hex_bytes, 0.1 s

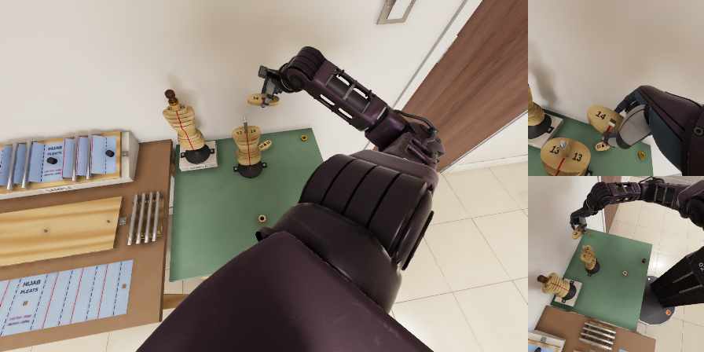R -2 429 500, -42 91 -1, -3 0 100, 22, tips 12 16 104, 12 62 105, 5 37 53, -8 35 48, -18 35 43. Base. Head -49 61. Camera 730, 0 87 49, 100 0 0

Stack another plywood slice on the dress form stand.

88E79886685D7FF771EB5800800800800800800800800800800800800800800800800800800800800
